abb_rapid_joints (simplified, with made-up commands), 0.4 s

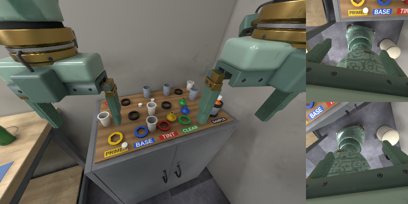R joints 136 44 -76 123 -95 132 -140, 306 -163 283, 0 0 -100, 0 -100 0, 110. L joints 132 36 -78 120 -96 126 -134, 329 121 263, 0 0 -100, 0 -100 0, 110. Torso joints 271. Base. Camera 179 -5 419, 79 -4 -62, -6 -100 0
T_ROB_R: MoveAbsJ [135.8,43.5,-76.4,123.3,-94.6,132.3,-139.6], v10, fine, tool0;
T_ROB_R: g_MoveTo 110.0;
T_ROB_L: MoveAbsJ [132.2,35.6,-78.3,119.9,-96.4,126.4,-133.6], v10, fine, tool0;
T_ROB_L: g_MoveTo 110.0;
Set_torso [271.3];
Set_base [0.0,0.0,0.0];

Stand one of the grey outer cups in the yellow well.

T_ROB_R: MoveAbsJ [135.8,43.5,-76.4,123.1,-94.7,132.3,-139.7], v200, fine, tool0;
T_ROB_L: MoveAbsJ [132.2,35.6,-78.4,119.9,-96.5,126.5,-133.8], v100, fine, tool0;
Set_base [47.7,-45.2,5.5];
